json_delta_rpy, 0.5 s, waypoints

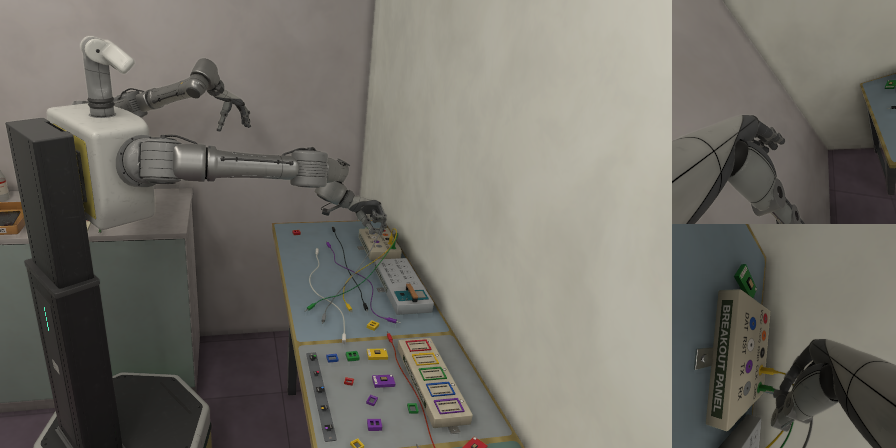R 784 -410 91, -1 -80 -60, 100 -4 4, 0, tips 18 39 122, 19 60 123, 7 49 67, -11 47 60. L 637 224 334, 0 0 -100, -100 0 0, 104, tips 9 10 133, 25 -112 135, 7 -113 135, -11 -113 131. Base. Camera -545 -1464 901, 65 63 -42, 71 -70 5

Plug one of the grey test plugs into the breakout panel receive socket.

{"right": {"position": {"x": 0.2, "y": 0.2, "z": -23.2}, "rotation": {"roll": 0.0, "pitch": -0.5, "yaw": 0.5}, "thumb": {"thumb_x": 1.5, "thumb_y": 11.0, "thumb_z": -4.6}, "index": {"index_x": 1.4, "index_y": -9.0, "index_z": -4.5}, "middle": {"middle_x": 0.0, "middle_y": 0.0, "middle_z": -1.0}, "ring": {"ring_x": 0.0, "ring_y": 0.0, "ring_z": -1.0}}, "left": {"position": {"x": -0.7, "y": -0.1, "z": 0.5}}, "base": {"forward": 0.0, "left": -0.1, "turn_left": 0.0}}
